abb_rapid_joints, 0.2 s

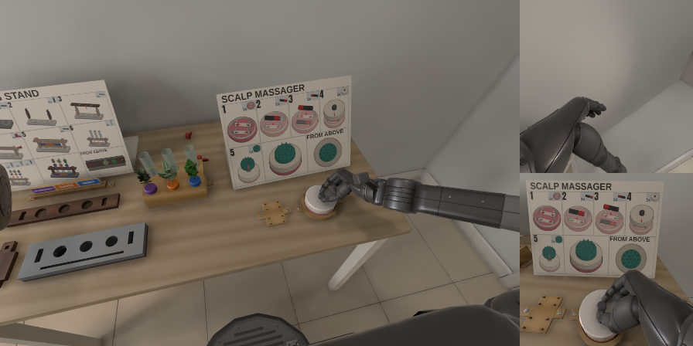R joints 37 74 -75 107 20 -16 101, 424 -293 60, 13 56 -82, 97 -23 0, 8, tips 15 30 125, 16 60 126, 6 45 63, -10 43 56, -22 42 51. L joints 76 20 -20 85 90 -60 71, 525 34 679, -22 -97 6, -98 22 -5, 96, tips 15 12 123, 21 -106 124, 4 -106 125, -13 -107 122, -28 -104 102. Torso joints 355. Base. Head -12 51. Camera 70 -18 661, 61 -14 -78, -22 -98 0
T_ROB_R: MoveAbsJ [36.8,74.3,-75.0,107.3,20.0,-15.9,101.4], vmax, fine, tool0;
T_ROB_R: g_MoveTo 7.7;
T_ROB_R: Set_thumb [15.4,29.9,124.6];
T_ROB_R: Set_index [15.8,60.3,126.0];
T_ROB_R: Set_middle [6.3,44.9,62.8];
T_ROB_R: Set_ring [-10.4,42.7,55.8];
T_ROB_R: Set_little [-21.9,41.6,50.7];
T_ROB_L: MoveAbsJ [76.0,19.9,-20.2,84.8,89.8,-59.6,71.4], vmax, fine, tool0;
T_ROB_L: g_MoveTo 96.0;
T_ROB_L: Set_thumb [15.0,12.0,123.1];
T_ROB_L: Set_index [21.1,-105.6,124.2];
T_ROB_L: Set_middle [4.0,-106.2,125.3];
T_ROB_L: Set_ring [-12.6,-106.9,121.5];
T_ROB_L: Set_little [-28.1,-104.4,102.2];
Set_torso [354.8];
Set_base [0.0,0.0,0.0];
Set_head [-12.4,50.7];

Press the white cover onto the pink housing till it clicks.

T_ROB_R: MoveAbsJ [36.9,74.2,-75.0,107.2,20.1,-15.9,101.3], vmax, fine, tool0;
T_ROB_R: g_MoveTo 9.5;
T_ROB_R: Set_thumb [15.4,27.9,124.6];
T_ROB_R: Set_index [15.5,60.7,125.8];
T_ROB_R: Set_middle [6.3,45.0,62.7];
T_ROB_R: Set_ring [-10.7,43.0,56.3];
T_ROB_R: Set_little [-21.5,41.6,50.7];
Set_base [-0.2,0.1,0.0];
